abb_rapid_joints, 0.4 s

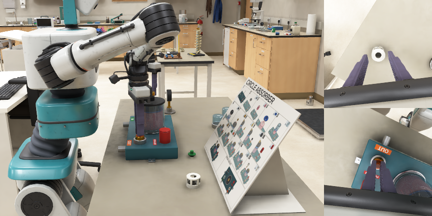R joints 115 22 -112 131 -80 66 -87, 280 -69 88, 0 0 -100, -17 99 0, 11. L joints 82 87 -88 82 90 -85 -145, 380 597 57, 0 0 -100, 64 -77 0, 54. Torso joints 324. Base. Camera 214 -1178 506, 12 95 -29, 99 -13 -1
T_ROB_R: MoveAbsJ [114.7,22.5,-112.2,131.4,-79.8,66.2,-87.2], vmax, fine, tool0;
T_ROB_R: g_MoveTo 10.8;
T_ROB_L: MoveAbsJ [82.2,87.1,-87.8,81.9,90.4,-84.6,-145.5], vmax, fine, tool0;
T_ROB_L: g_MoveTo 54.3;
Set_torso [324.0];
Set_base [0.0,0.0,0.0];

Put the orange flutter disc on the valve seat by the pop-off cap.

T_ROB_R: MoveAbsJ [114.6,22.4,-112.4,131.4,-80.1,66.2,-87.1], vmax, fine, tool0;
T_ROB_R: g_MoveTo 23.7;
Set_base [-0.1,0.0,0.0];
